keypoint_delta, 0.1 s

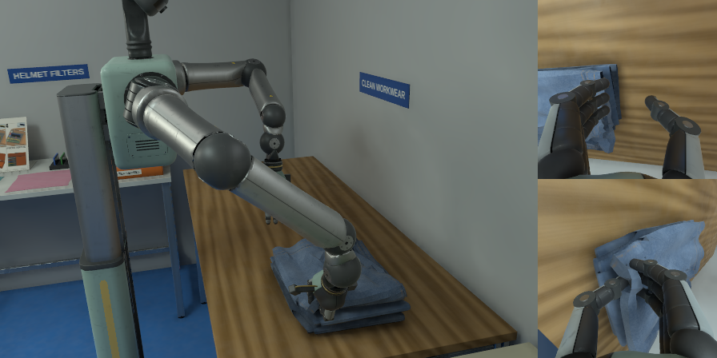R 99 676 1039, -12 76 63, -13 -65 75, 8, tips 0 -6 142, 23 12 145, 0 20 148, -23 15 147. L -8 604 1434, -1 99 -13, -5 13 99, 51, tips 0 35 145, 23 -34 147, 0 -34 147, -23 -34 146. Base. Camera 1558, -1 32 95, 100 5 0

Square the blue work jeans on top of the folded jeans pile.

R500500499498495506500505494t500513493i500493497m500484495r500488496 L500501500499500504500499495t500500500i500500500m500500500r500500500 B500500500
